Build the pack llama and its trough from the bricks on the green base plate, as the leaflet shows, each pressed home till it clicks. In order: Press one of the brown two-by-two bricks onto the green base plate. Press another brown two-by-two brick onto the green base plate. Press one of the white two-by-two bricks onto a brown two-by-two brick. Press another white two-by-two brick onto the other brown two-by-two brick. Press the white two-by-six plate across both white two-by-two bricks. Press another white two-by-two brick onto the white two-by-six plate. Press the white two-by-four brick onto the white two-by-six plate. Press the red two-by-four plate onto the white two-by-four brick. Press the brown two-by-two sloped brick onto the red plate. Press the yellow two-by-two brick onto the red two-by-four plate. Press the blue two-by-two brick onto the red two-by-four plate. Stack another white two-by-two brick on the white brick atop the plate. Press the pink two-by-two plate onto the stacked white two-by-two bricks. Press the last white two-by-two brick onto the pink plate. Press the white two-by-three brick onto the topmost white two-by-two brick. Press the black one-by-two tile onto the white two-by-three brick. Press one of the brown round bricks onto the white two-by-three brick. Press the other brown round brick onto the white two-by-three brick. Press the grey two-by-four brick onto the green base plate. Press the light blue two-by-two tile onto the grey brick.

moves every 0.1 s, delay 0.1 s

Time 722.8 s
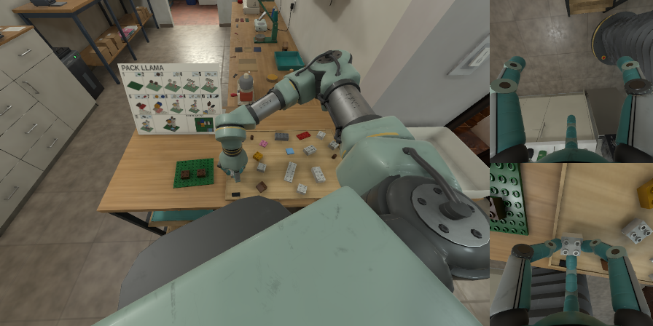C556 R487635328500600500596500473023t500476646i518514646m490506642e552554351 L369567241500600500589500545142t500582647i571459647m429459647e373517171 E473556

R425491507500511500500
R427493506500510500500
R438497505500508501500t500513495i490483493m504498498
R455503503
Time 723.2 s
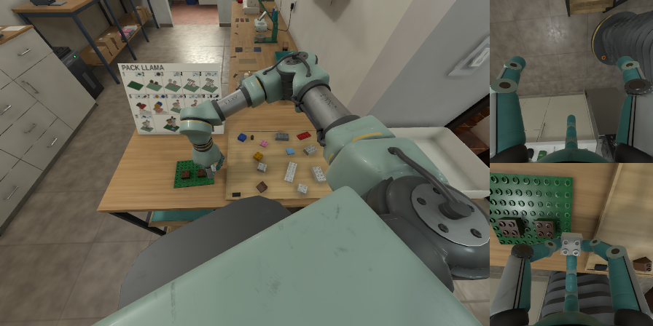C556 R463632330501600500593499462023t500475646i518513646m490506642e528554349 L369567240500600500589500545142t500582647i571459647m429459647e373517170 E473556

R472505502t500514494i489482492
hold
R495502500
hold
